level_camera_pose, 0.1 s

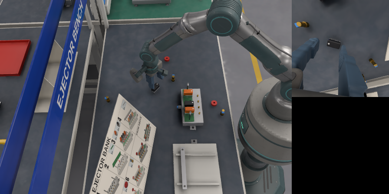R -36 1148 840, 0 100 0, -65 0 -76, 58. Base. Camera 1227, -5 83 56, 100 6 0
R491787460500600500435500424058 B500500500

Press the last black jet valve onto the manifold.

hold
